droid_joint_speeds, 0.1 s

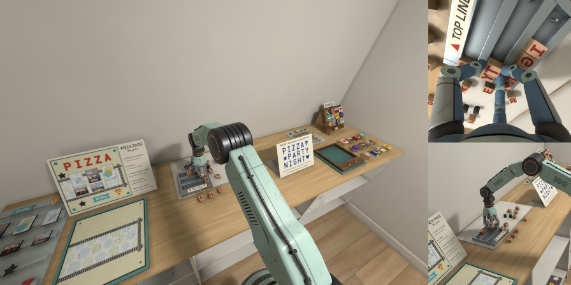R joints -4 52 71 0 52 5, 617 40 54, -1 1 -100, 100 -3 -1, 19, tips 0 -34 146, 8 6 146, -8 6 146. Torso joints 311. Base. Camera 49 177 736, 73 -30 -62, -38 -93 0

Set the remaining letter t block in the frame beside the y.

[0.02, 0.01, 0.02, 0.00, -0.03, -0.02, 0.97, 0.000, 0.000, 0.000, 0.000, 0.000, 0.000, 0.000, 0.000, 0.000, 0.000, 0.000, 0.000, 0.00]
